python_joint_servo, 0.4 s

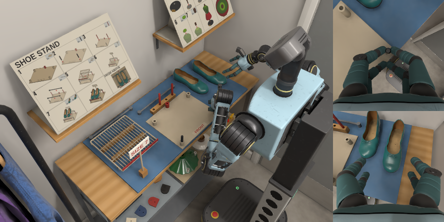R joints -22 38 20 134 -133 69 -90, 452 -321 143, 68 18 -71, 26 -97 0, 93, tips 19 -55 131, 19 54 131, -19 54 131, -19 -54 131. L joints 13 4 -54 120 7 -95 101, 358 -81 89, 34 -35 -87, -74 -67 -2, 6, tips 18 11 131, 19 -12 131, -19 -11 129, -19 2 128. Torso joints 732. Base. Camera -184 836 1253, 46 -47 -75, -73 -68 -2
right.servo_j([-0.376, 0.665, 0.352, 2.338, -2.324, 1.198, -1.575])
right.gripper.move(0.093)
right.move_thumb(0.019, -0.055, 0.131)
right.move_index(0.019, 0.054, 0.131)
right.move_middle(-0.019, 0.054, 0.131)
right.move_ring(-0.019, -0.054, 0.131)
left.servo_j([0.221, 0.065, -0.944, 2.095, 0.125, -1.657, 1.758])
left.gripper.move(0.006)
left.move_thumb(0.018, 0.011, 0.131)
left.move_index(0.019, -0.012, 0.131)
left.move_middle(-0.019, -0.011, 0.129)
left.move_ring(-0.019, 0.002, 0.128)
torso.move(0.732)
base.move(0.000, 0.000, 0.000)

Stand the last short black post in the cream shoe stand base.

right.move_thumb(0.019, -0.055, 0.132)
right.move_index(0.019, 0.055, 0.131)
right.move_middle(-0.019, 0.055, 0.131)
right.move_ring(-0.019, -0.055, 0.131)
left.servo_j([0.207, 0.077, -0.949, 2.075, 0.118, -1.619, 1.756])
left.gripper.move(0.000)
left.move_thumb(0.018, 0.001, 0.127)
left.move_index(0.019, 0.003, 0.125)
left.move_middle(-0.019, -0.004, 0.126)
left.move_ring(-0.019, -0.003, 0.125)
